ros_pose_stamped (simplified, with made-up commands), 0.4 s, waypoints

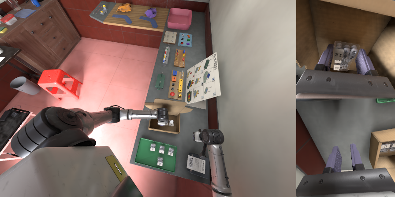R 471 -148 917, 0 -1 -100, -63 78 -1, 24. L 400 104 828, 5 -5 -100, 78 63 0, 53. Base. Camera 201 45 1629, 29 31 -90, 74 -67 0
right_pose: {position: {x: 0.4709, y: -0.1479, z: 0.9170}, orientation: {x: -0.335, y: 0.942, z: -0.003, w: 0.001}}
right_gripper: {position: 0.0243}
left_pose: {position: {x: 0.4003, y: 0.1043, z: 0.8280}, orientation: {x: 0.431, y: 0.902, z: -0.013, w: 0.031}}
left_gripper: {position: 0.0533}
base: {forward: 0.0000, left: 0.0000, turn_left: 0.000}

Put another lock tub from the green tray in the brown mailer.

right_pose: {position: {x: 0.4713, y: -0.1479, z: 0.9171}, orientation: {x: -0.335, y: 0.942, z: -0.003, w: 0.001}}
left_pose: {position: {x: 0.4008, y: 0.1041, z: 0.8082}, orientation: {x: 0.431, y: 0.902, z: -0.013, w: 0.031}}
left_gripper: {position: 0.0683}
base: {forward: 0.0001, left: 0.0000, turn_left: 0.000}
